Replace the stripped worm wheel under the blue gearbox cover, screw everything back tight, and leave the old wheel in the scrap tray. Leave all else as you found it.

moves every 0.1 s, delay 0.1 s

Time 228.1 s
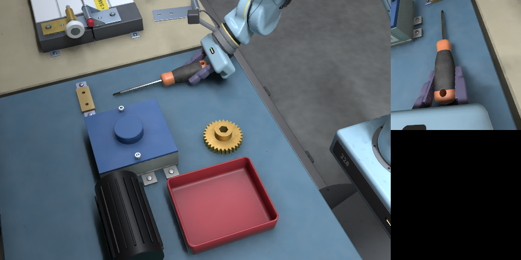C552 R497671427424559474468500595033e565567419

hold
hold
hold
R500500501500500499500
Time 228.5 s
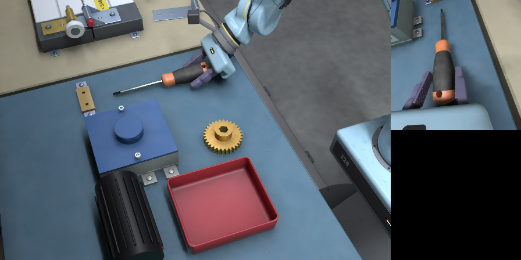C552 R497671427424559474468500595047e565567419

R499500501501500498500
R499495501501500498500
R500487500
R499476498
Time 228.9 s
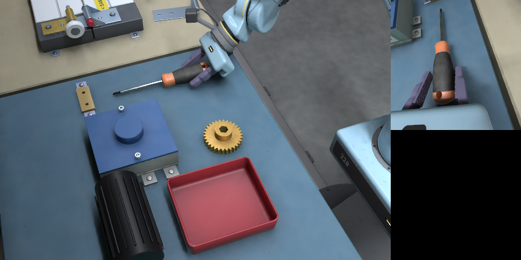C552 R496670427425562475468500595047e566567418

R497468495500501500473
R491468487500503500500
R484473478500506500500
R475483467500508500500
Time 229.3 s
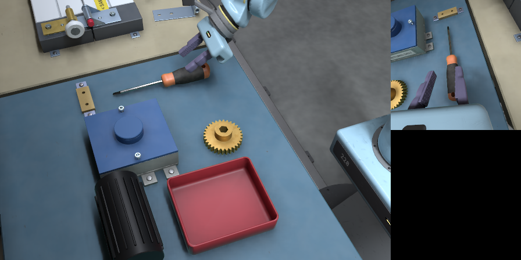C552 R494657423425562477471500596033e574560411

R470492459500510500500
R468499456500511500500
R469500457500511500500
R471500460500510500500
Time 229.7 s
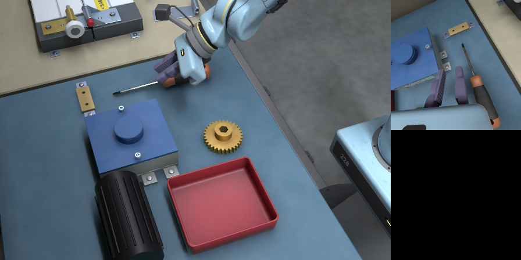C552 R481654405422562489486500599020e572559398

R473500462500509500500
R479500470500507500500
R486500480500505500500e493506472
R492499490500503500500e496504481
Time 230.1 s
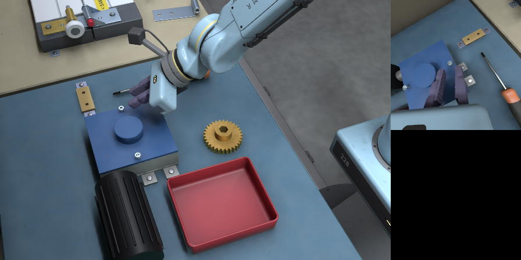C552 R471654390422562498498500600020e566561382

hold
hold
hold
R499501500
R497503500
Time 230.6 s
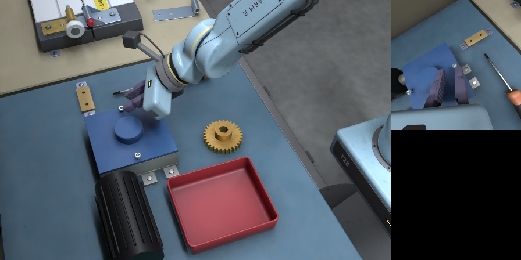C552 R470654389422562500500500600020e565562378

R494505501
R491509501e489508493
R491511502
R493511500
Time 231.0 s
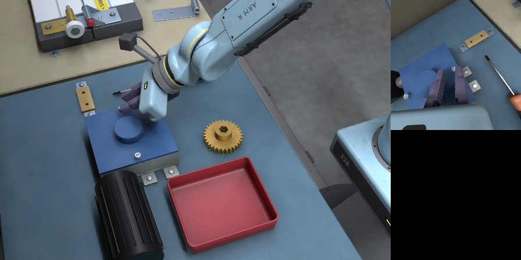C552 R468656389422562500500500600020e562564376

R496507501
R498503499
R500501498500500500487
hold
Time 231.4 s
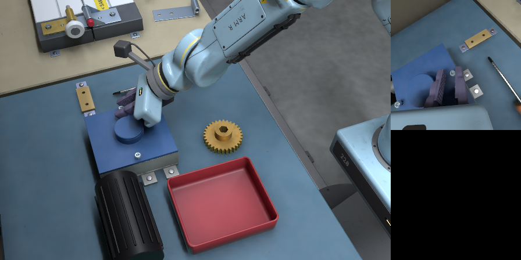C552 R465660389422562500500500600020e559567375

R500500499
hold
hold
hold
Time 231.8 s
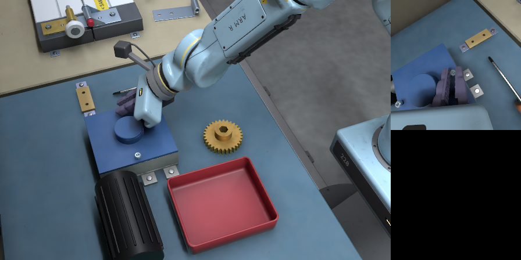C552 R466660389422562500500500600010e559567375

R500500500500499500500
R500500500500496500500
R499500500500493500500
R499498499500490500500
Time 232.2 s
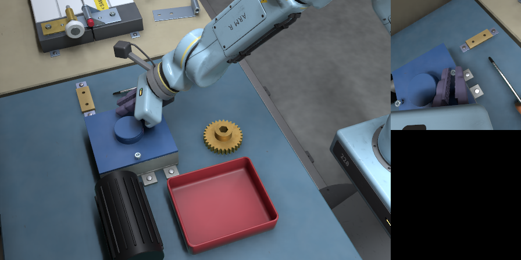C552 R466660389422562498497500600010e559567376

R499494499500487500500
R498486501500489500500
R494479506500493500500
R485479515
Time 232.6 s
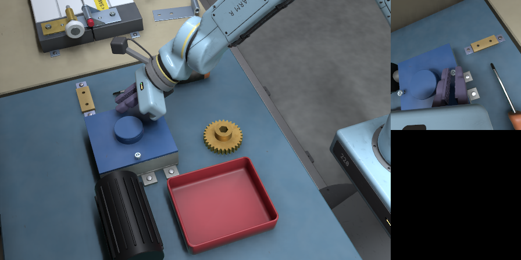C552 R465656389423562485481500598010e560565387

R475482524
R470490529
R470497530500499500500
R470503530e480520515
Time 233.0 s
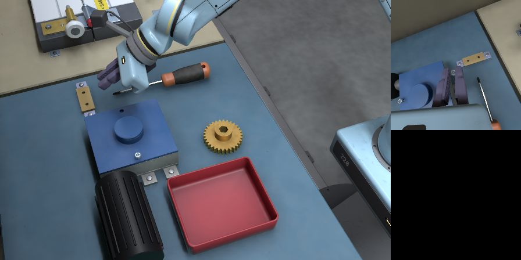C552 R455649397423562483479500598010e559567400

R472514527
R476525521
R484533515
R493535508
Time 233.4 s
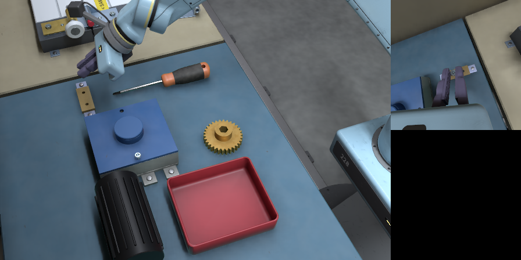C552 R443655409424562483478500598010e549577406

R498526502
R500515500
R501505499
hold
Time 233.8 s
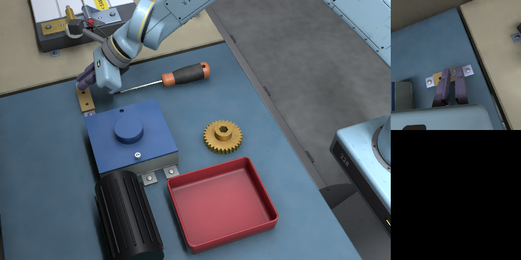C552 R441666411424562483478500598010e544584410

hold
hold
R500501500
R499502500
R499503499
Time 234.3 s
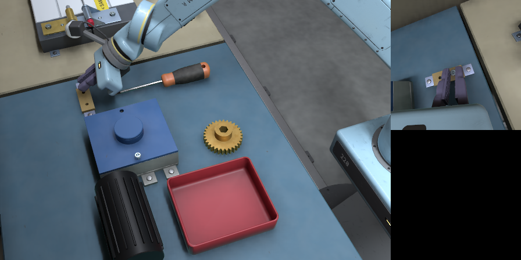C552 R441667411424562483478500598010e544584410

R500504499
R500505500
R500505500
R500500500
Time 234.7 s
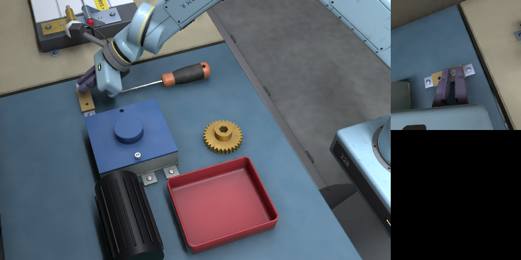C552 R441668410423562483478500598010e543585410

hold
hold
hold
hold
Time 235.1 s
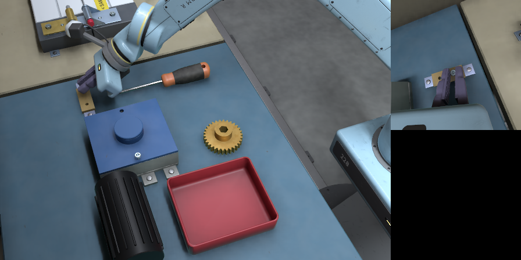C552 R441668410424562483478500598010e543585410

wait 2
R500498500
R500497501
hold
R500501501
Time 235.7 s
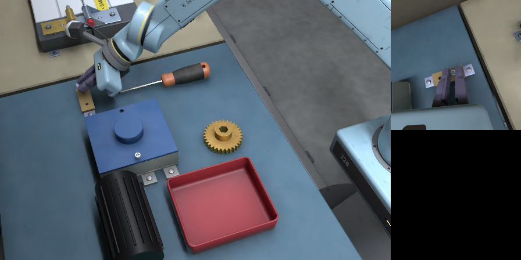C552 R441667410424562483478500598010e544584410

R500503500
R500505500
R500506500
R500506500
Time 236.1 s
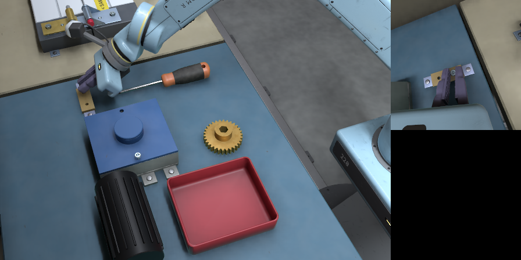C552 R441668411424562483478500598010e543585410

R500505500
R500504500
R500500500
hold
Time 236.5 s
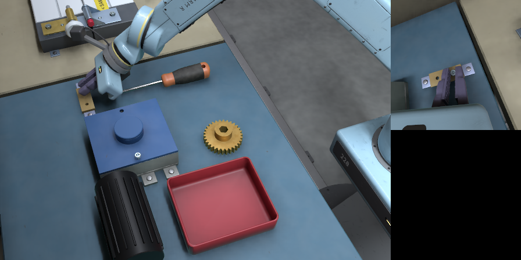C552 R441670411423562483478500598010e543586410

hold
hold
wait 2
R500500500500500500510
R500500500500500500509
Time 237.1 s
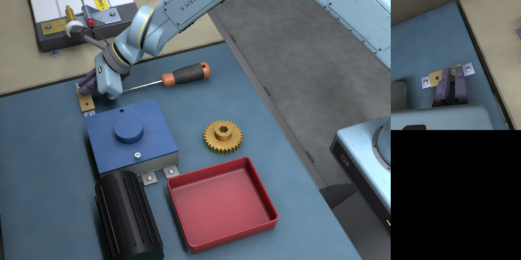C552 R441670411424562483478500598010e543586410

hold
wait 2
R500499501
R500498502
R500492502
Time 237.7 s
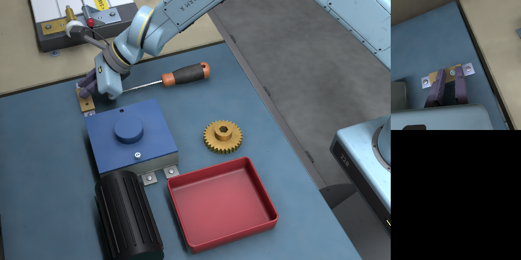C552 R441670411424562483478500598019e543586410

R500485500
R502474497
R505465494
R512465485
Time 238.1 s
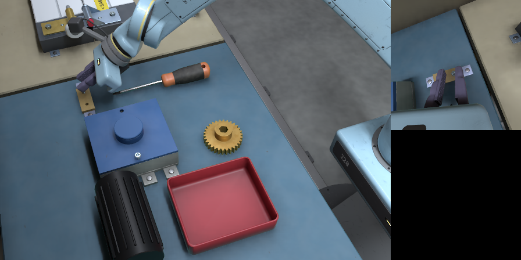C552 R441663411424562483478500598019e545582410

R520474475
R525485467
R527494465500501500500e518479473
R528500463e515482463
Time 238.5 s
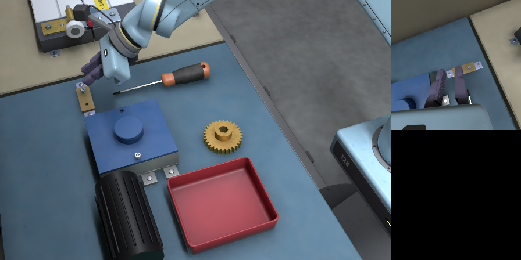C552 R449651401423562483478500598019e555571403

R532500456
R536500454500501499500
R536500453
R534501456500501500500
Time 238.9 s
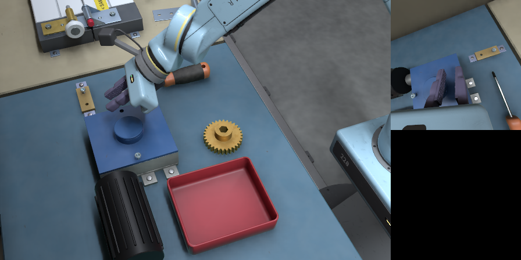C552 R464651383424563484479500598019e563563386

R531504460500501500500
R527506464
R519507475500501499500
R511506486
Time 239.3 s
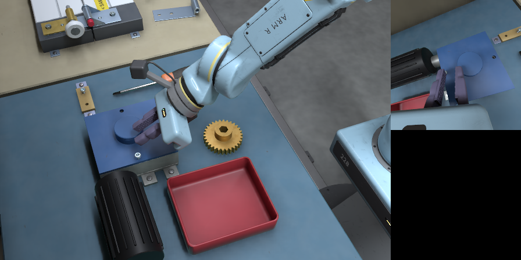C552 R478652366424563485480500598019e572560370

R504504494
hold
hold
hold
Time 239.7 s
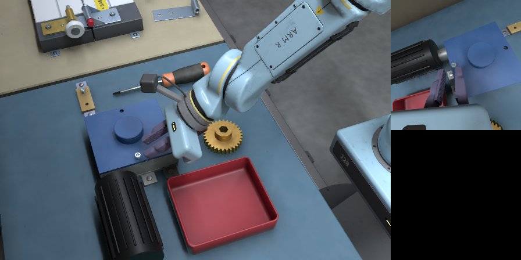C552 R481654362424563485481500598019e573560366

R496502500
R493505500
R490509499
R489511499
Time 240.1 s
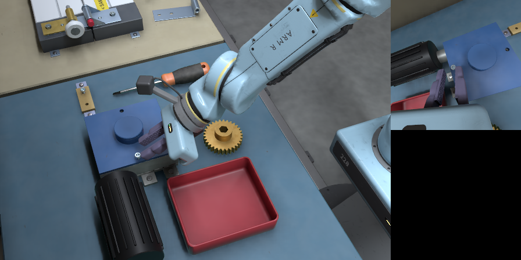C552 R479655362424563485481500598019e572561366

R492510499
R496507499
R498503498
R499501498500500500487
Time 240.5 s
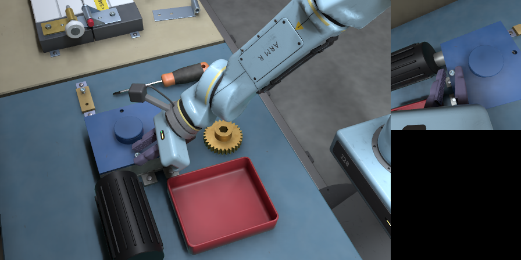C552 R476659362424563485481500598019e567564364

hold
hold
hold
hold
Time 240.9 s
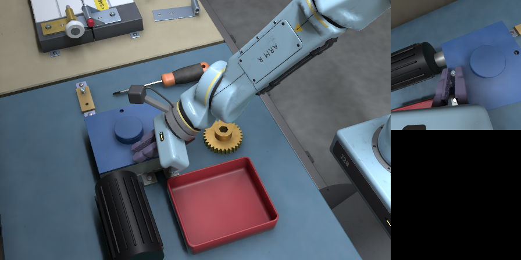C552 R476659361424563485481500598010e567564364

hold
hold
R500500500500497500500
R500500500500493500500
R500498500500489500500
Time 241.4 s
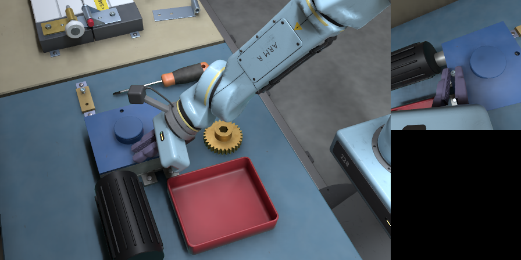C552 R476659361424563483478500597010e567564364

R500494500500488500500
R499486501500489500500
R497479503500492500500
R491476512500494500500
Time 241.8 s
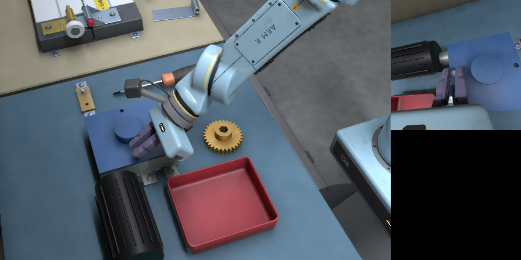C552 R475655361428563471462500593010e566562374

R485478521500494500500
R478486531500494500500
R474494535500493500500
R470499539500491500500
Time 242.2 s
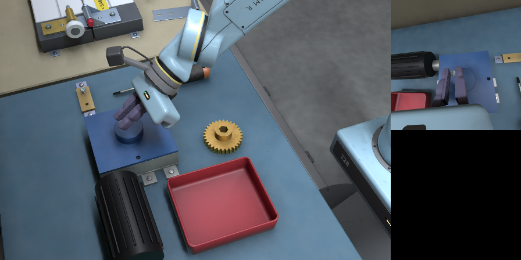C552 R467647371431563465454500589010e566561386

R467499544500490500500
R466501547500490500500
R467504546500490500500
R471512540501492500500
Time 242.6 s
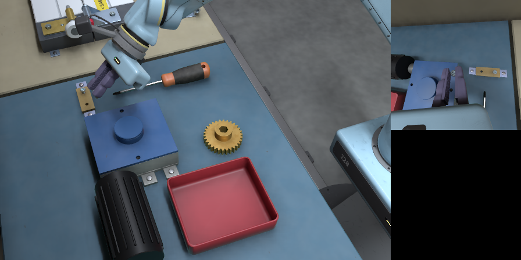C552 R452647390437563454442500581010e555570397

R477524530501494500500
R485533518500496500500
R493537509
R499531502
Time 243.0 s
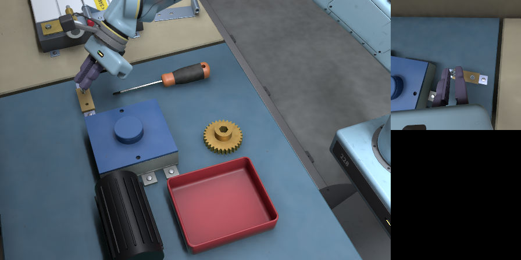C552 R443658401441563449435501576010e543584406

R500521500
R500510500
hold
hold
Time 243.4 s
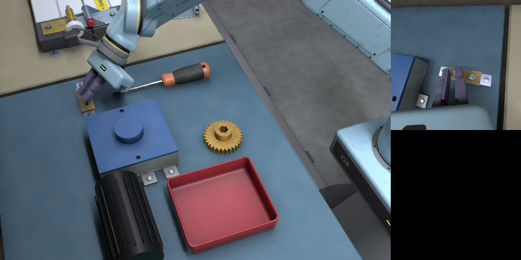C552 R443666402441563450435500576010e540589409

hold
R500501500
R500502499
R499503499
R499504499
R500505500
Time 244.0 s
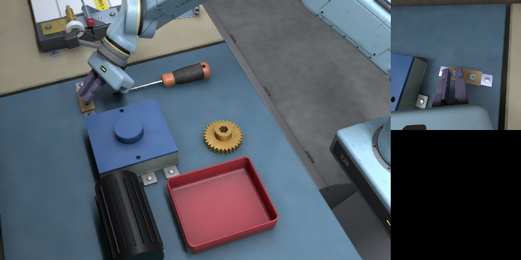C552 R443667401441563450435500576010e539589409

R500505500
R500505500
R500505500
R500503500
